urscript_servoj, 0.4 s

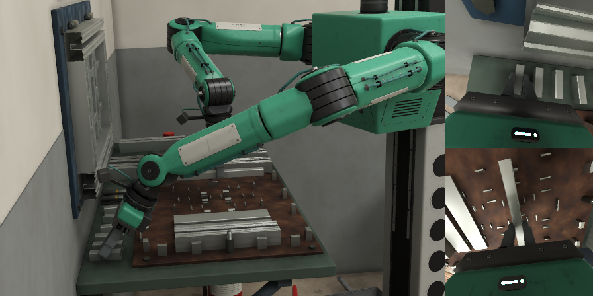R joints 97 24 -109 111 90 -73 104, 493 -44 77, 0 -1 -100, -32 -95 1, 18. L joints 88 23 -117 61 -94 31 -154, 848 167 16, 54 -22 -81, -36 -93 1, 18. Torso joints 607. Base. Camera 1104 1435 563, -37 -89 -26, -92 40 -4
servoj([1.6916, 0.4153, -1.9014, 1.9307, 1.5720, -1.2742, 1.8201]) # right
rq_move(213) # right
servoj([1.5402, 0.4075, -2.0349, 1.0686, -1.6321, 0.5452, -2.6934]) # left
rq_move(214) # left
set_torso([0.607])
set_base([0.000, 0.000, 0.0000])

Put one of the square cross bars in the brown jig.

servoj([1.6117, 0.1837, -1.8999, 1.6525, 1.5730, -1.2495, 1.7783]) # right
rq_move(234) # right
servoj([1.5412, 0.4080, -2.0349, 1.0701, -1.6325, 0.5455, -2.6928]) # left
rq_move(233) # left
set_torso([0.606])
set_base([0.000, 0.000, 0.0002])
